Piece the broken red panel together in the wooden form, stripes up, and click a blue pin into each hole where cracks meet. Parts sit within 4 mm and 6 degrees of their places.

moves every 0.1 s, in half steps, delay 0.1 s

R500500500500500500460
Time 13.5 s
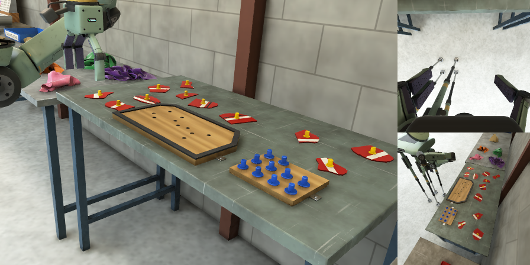C523 R438554440500600500563500422120e427526524

R501504515500508500460
R503512539500522500460
R503520564500530500460e490548549
R504526582500532500460e465544566
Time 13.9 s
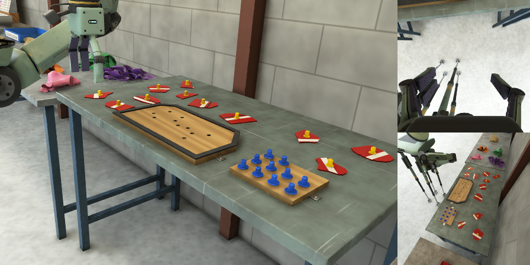C523 R439556446500600500554500416105e427529527

R504528591500532500460e439532576
R501528599501532502460e416520580
R500530605501534502460e400512575
R499528603502534499460e393510567
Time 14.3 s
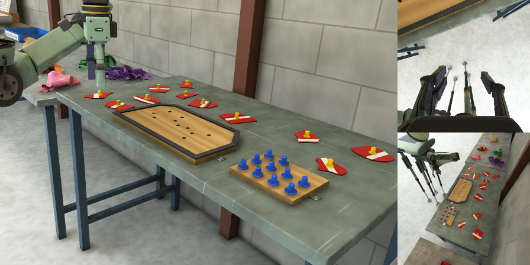C523 R439562466500600499533499405069e415537543

R498528601502532499500e390510557
R496528602503532501500e391508546
R495528605501534502500e386506537
R493528604500534500500e386502525
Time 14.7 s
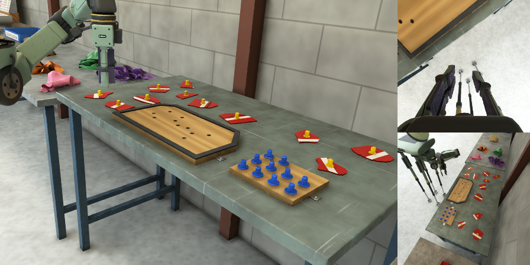C523 R438568489500600500509500400033e391540555

R490528603502532499500e386500516
R489526601502532499500e396498506
R488526604502534499500e403504502
R485526603502534499500e416510500
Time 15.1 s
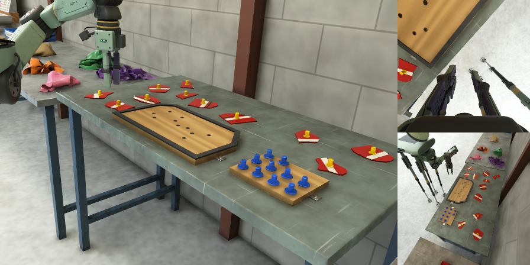C523 R436574511500600499484499401034e367541559

R483528603502534499500e422508495
R481528604500534500500e429506491
R479526604501534502500e437502489
R478526603503534501500e448510492
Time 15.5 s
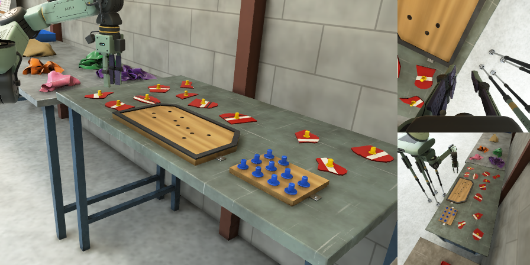C523 R432580533500600499461499408034e350543558

R476526602502534499500e450506488
R474526603502534499500e456508490
R471526602502534499500e461500487
R471526598502532499500e467506490
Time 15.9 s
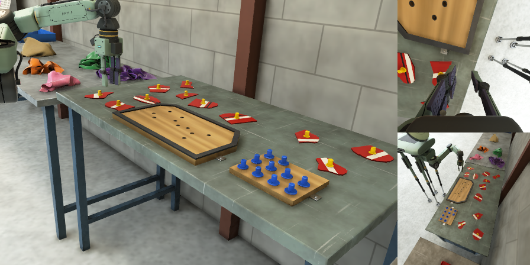C523 R426586555500600499439499421034e339545556

R468524597502532499500e477526499
R467524598502534499500e482526501
R464528597503534501500e483504493
R461526596503534501500e485502494
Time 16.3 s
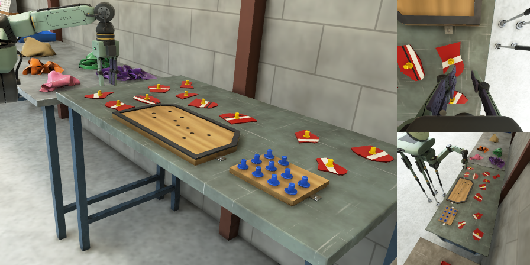C523 R419592576500600499422500438034e333549555

R458524595502534499500e491514500
R458526595502534499500e497528506
R456526592502532499500e499526507
R458524586502532499500e501524506
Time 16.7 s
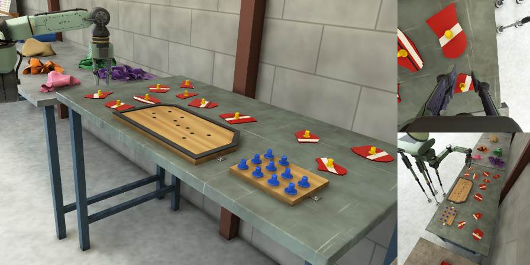C523 R409597597500600499409500459034e331552555

R465528569503534501500e503520505
R477536546501534502500e503524505
R490528524500526500500e502516504
R498514508
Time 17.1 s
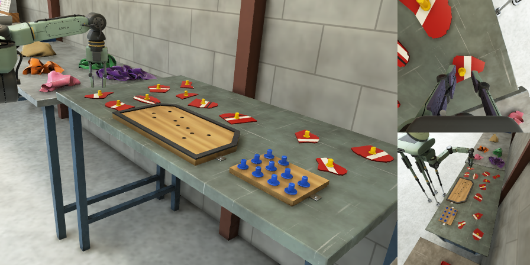C523 R402604610500600499402500482034e331557556

R501502502503502501500
hold
hold
R504500503
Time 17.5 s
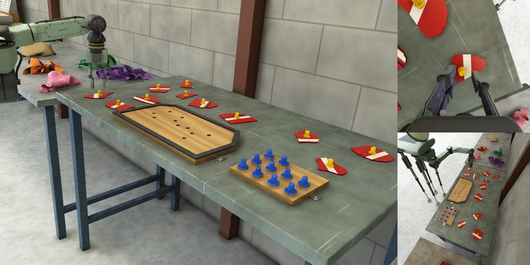C523 R402605611500600500401500484034e331557556

R508502507500500500493
R508514507
R505530504500500500490
R498534501
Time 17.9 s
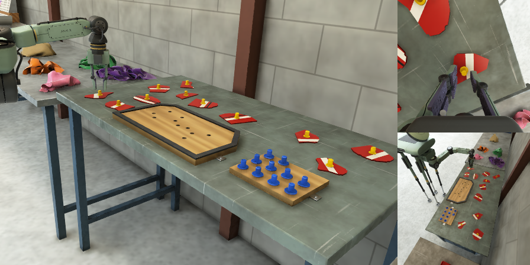C523 R403607612500600500401500484025e333558557

R500528500500500500477
R500514500
hold
hold
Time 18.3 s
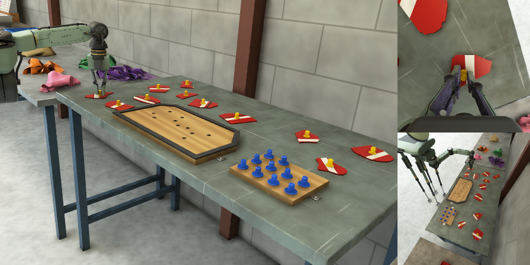C523 R403612612499600500401499484013e332561557

R500494500
R502472499
R506448494500502500500e505470497
R519438481500516500500e511464499
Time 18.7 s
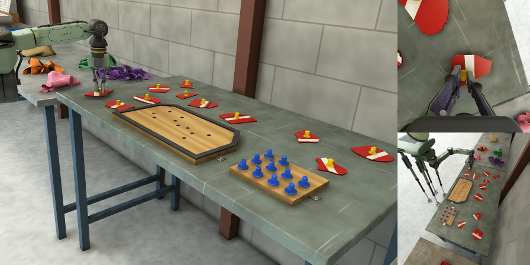C523 R403608612500600500401500484012e332560557

R533440468500530500500e513470500
R550458454500538500500e523480505
R563478443498540501500e526488506
R567492439498540501500e530494509
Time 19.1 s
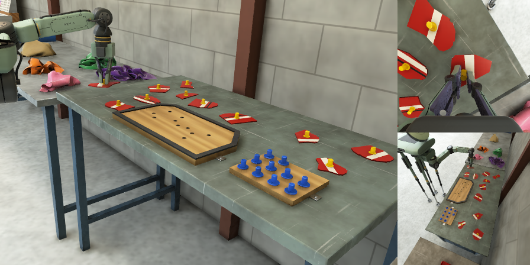C523 R411597604500600501400500507011e335554557

R568498436499538498500e531502511
R567500439499538498500e533506511
R569500438499538498500e538502511
R569500438500538500500e542502511
